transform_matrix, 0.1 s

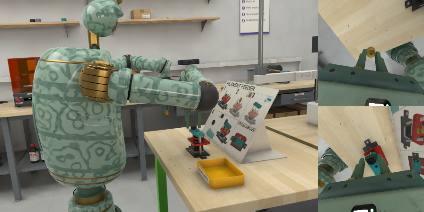R 453 -4 960, 0 0 -100, 95 -31 0, 38. L 401 220 999, 0 0 -100, -68 -74 0, 25. Base. Camera 21 -1025 1262, 26 95 -19, 96 -28 -6
right matrix: 0.311 0.951 -0.001 0.453 0.951 -0.311 -0.001 -0.004 -0.001 0.000 -1.000 0.960; gripper: 0.038
left matrix: 0.737 -0.675 0.001 0.401 -0.675 -0.737 0.001 0.220 0.000 -0.002 -1.000 0.999; gripper: 0.025
base: 0.000 0.000 0.000

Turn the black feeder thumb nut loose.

right matrix: 0.311 0.950 -0.001 0.453 0.950 -0.311 0.000 -0.004 -0.001 -0.001 -1.000 0.960; gripper: 0.000
left matrix: 0.737 -0.675 0.001 0.401 -0.676 -0.737 0.001 0.220 0.000 -0.002 -1.000 0.999; gripper: 0.001
